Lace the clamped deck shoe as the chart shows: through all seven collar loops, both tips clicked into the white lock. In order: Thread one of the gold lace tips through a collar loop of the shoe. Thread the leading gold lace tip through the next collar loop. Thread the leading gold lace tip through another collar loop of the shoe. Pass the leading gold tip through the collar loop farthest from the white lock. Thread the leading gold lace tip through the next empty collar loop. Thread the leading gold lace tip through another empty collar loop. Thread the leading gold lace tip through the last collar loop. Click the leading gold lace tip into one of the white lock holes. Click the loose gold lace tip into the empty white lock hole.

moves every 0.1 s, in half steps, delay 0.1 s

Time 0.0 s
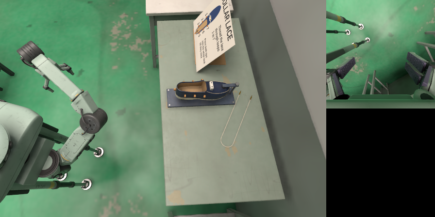C568 R369712372498600503558499581120e425696314

hold
R500496500
R500488500e500488500
R500476500e500476500
R500466500e500466500
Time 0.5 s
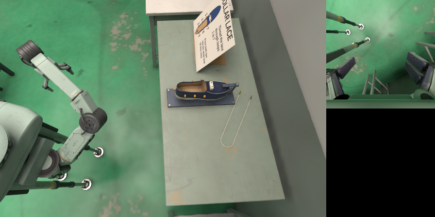C568 R369709372498600503558499581120e424693314

R500456500e498458500
R498450500e496454501
R500452500e498456502
R500456500e500456500
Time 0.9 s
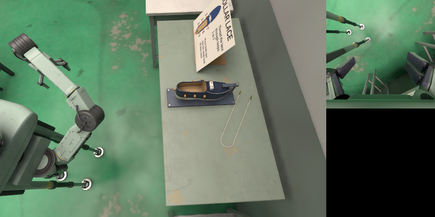C568 R369699372498600503558499581120e424684314

R500460500e500458500
R500458500e500458500
R500458500e500458500
R500458500e500458500
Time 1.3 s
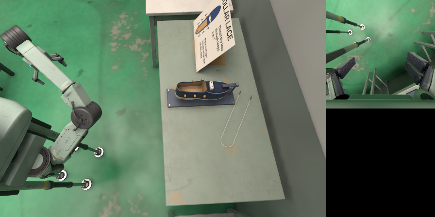C568 R369689372498600503558499581120e424675314

R500462500e500460500
R500462500e500460500
R500460500e500460500
R500460500e500460500
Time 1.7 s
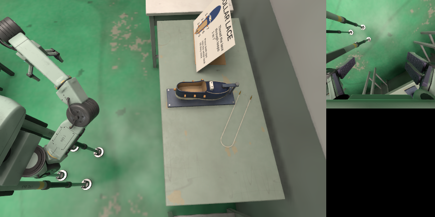C568 R369681372498600503558499581120e424666314

R500460500e500460500
R500460500e500458500
R500460500e500460500
R500462500e500462500
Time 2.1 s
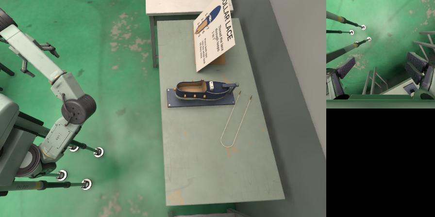C568 R369672372498600503558499581120e424657314

R500466500e502464500
R500476500e506470501
Re504484501
R500498500
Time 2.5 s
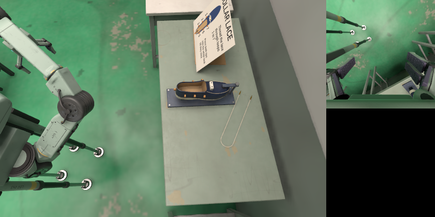C568 R369668372498600503558499581120e425651314

hold
hold
R500498500
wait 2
R496498499502500502500
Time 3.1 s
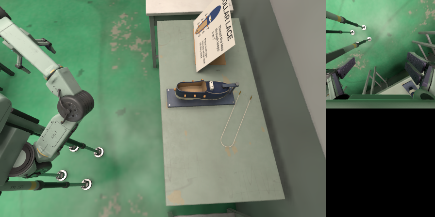C568 R369667372498600503558499581120e424651314

R490496498501500504500
R486494497503500507500e504512509
R481490494504500511500e507518514
R475488491505500515500e509522514
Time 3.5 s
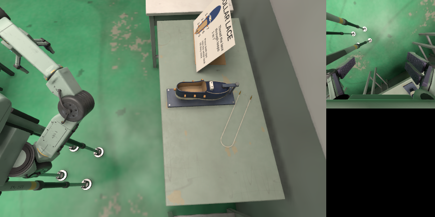C568 R367666372494600505558499581120e425653315

R471486490505500517500e509526514
R468482487506502520500e508530518
R467476483505502524500e510534519
R468472477504502528500e512540521
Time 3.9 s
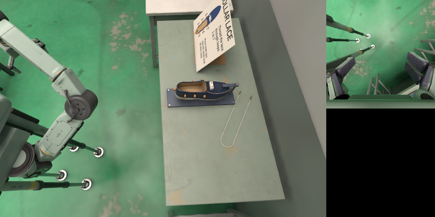C568 R361663369481598509559504581120e427659319

R469468473504502531500e513548523
R472466469503504535500e511552525
R477460464502504539500e511558527
R486456460500504541500e509562526
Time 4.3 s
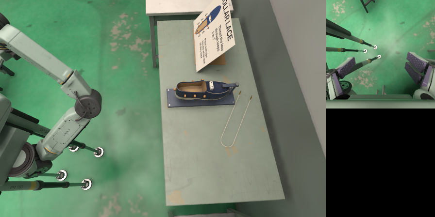C568 R354655363458590513558516580120e430670324

R495454458499504545500e506568528
R506452454496506548500e504576529
R519452451492506549500e500578529
R532454447489504551500e497580526
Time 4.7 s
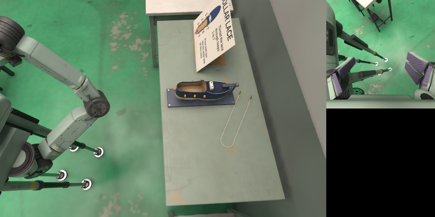C568 R354645353431571514553536577120e431686330

R545458442487504552500e495582522
R562462429487502550500e494580517
R573470415491498541500e498562508
R581478397497494532500e502548498
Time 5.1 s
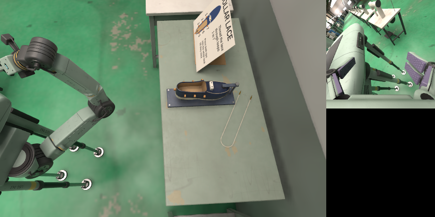C568 R366636339410542511537560571120e430702333

R586488381504494528500e506532493
R583502378516492522500e503526495
R569512384535486518500e492518507
R553516395560480515500e476506526
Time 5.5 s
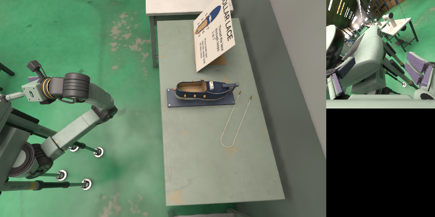C568 R384634314403522510521560577120e431708332

R541520411583476515500e463500539
R535524422599476517500e451494549
R538534428602478520500e444494552
R547548412596474518500e455488540
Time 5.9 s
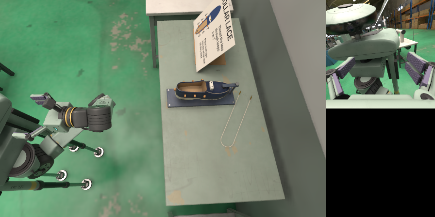C568 R393639295400504503503503600120e421708341

R563566376576464508500
R573578350550458488500e517462489
R577584347527458469500e535448471
R577586359517462459500e541450462
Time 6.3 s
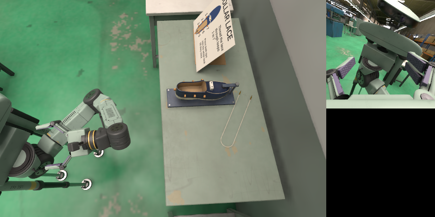C568 R408654268402505479479458588120e424702339

R583590366514464454500e539454459
R592594376512468451500e538452455
R594592393513472450500e534456456
R600594405514476446500e532458454
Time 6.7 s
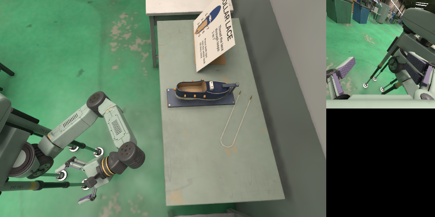C568 R426674241416537460447462576120e433694330

R603588420514480446500e528460455
R607582431516482444500e524460456
R608572441516486444500e522462456
R608562451516490444500e517462459
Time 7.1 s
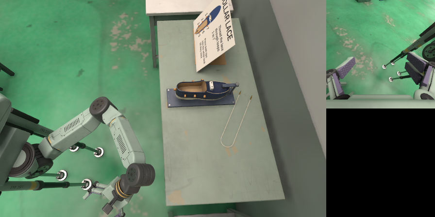C568 R448693225442569457427479565120e439686319

R608552462516492444500
R604542471515494446500
R603530477517496448500
R600520480517498450500e510470461
